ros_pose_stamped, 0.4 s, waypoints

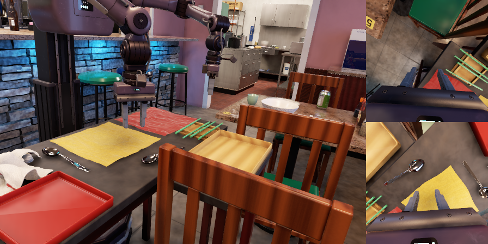R 492 -167 103, 0 0 -100, -55 -84 0, 41. L 500 338 127, 0 0 -100, 48 -88 0, 55. Base. Camera 987 -743 379, -47 82 -33, 85 52 8
right_pose: {position: {x: 0.4916, y: -0.1669, z: 0.1035}, orientation: {x: -0.958, y: 0.286, z: 0.002, w: 0.000}}
right_gripper: {position: 0.0405}
left_pose: {position: {x: 0.5003, y: 0.3377, z: 0.1275}, orientation: {x: -0.969, y: -0.246, z: -0.002, w: 0.000}}
left_gripper: {position: 0.0551}
base: {forward: 0.0000, left: 0.0000, turn_left: 0.000}

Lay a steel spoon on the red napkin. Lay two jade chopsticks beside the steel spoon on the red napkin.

right_pose: {position: {x: 0.5103, y: -0.1559, z: 0.0971}, orientation: {x: -0.998, y: 0.069, z: -0.001, w: -0.003}}
left_pose: {position: {x: 0.5214, y: 0.3178, z: 0.1280}, orientation: {x: -1.000, y: -0.022, z: 0.001, w: -0.001}}
base: {forward: 0.0001, left: -0.0001, turn_left: 0.000}
